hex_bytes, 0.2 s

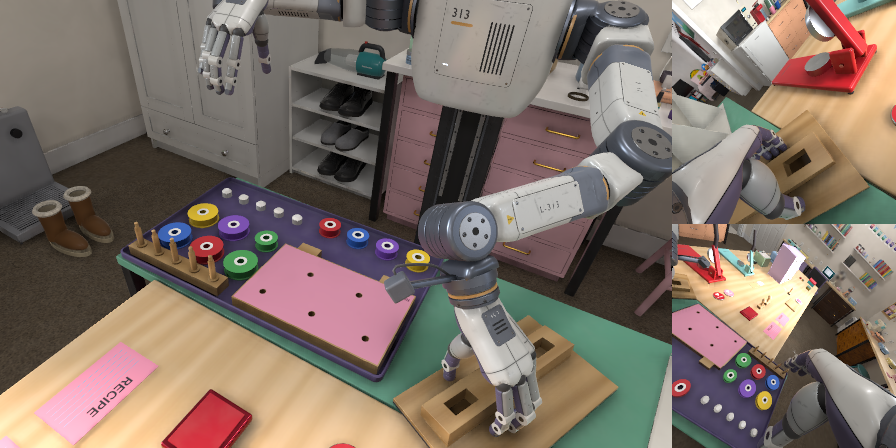R -135 255 733, 0 100 0, -43 0 -90, 96, tips 15 -12 123, 21 106 124, 4 106 125, -13 107 122, -28 104 102. L 206 509 314, 0 100 0, -55 1 84, 69, tips 15 -5 125, 21 -89 126, 4 -89 125, -12 -90 122, -28 -92 108. Base. Camera 535, 3 60 80, 100 -6 0

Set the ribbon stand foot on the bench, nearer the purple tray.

8008008008008008000008008008008008008008008008008008008008008008008008008008008008005CD7FF7CA80080082680080084580980183E80080C84E809800800800
